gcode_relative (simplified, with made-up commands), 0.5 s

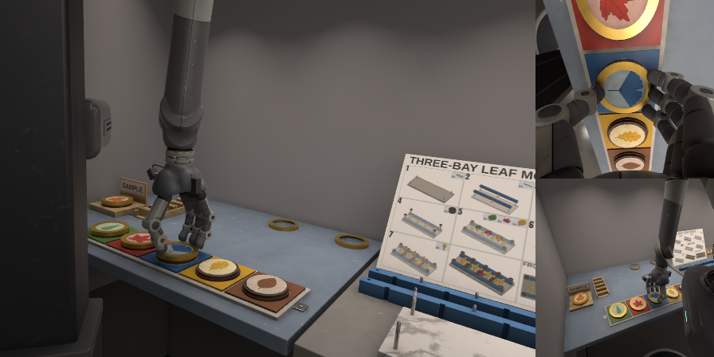R 239 -236 51, 0 0 -100, 56 -83 0, 64, tips 0 -42 175, 30 39 178, 0 46 178, -30 40 177. Base. Camera -583 -176 358, 94 -30 -19, -29 -95 7

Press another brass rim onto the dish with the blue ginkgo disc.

G91 G1 X-0.3 Y0.7 Z-5.2 A0.0 B0.0 C1.5 S49.3
